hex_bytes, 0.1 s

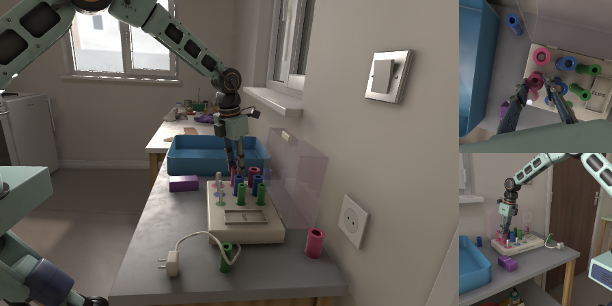R 37 306 746, 16 98 15, 57 3 -82, 36. Base. Camera 415, 2 32 95, 100 -5 0

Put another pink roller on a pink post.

800800800800800800C32800800800
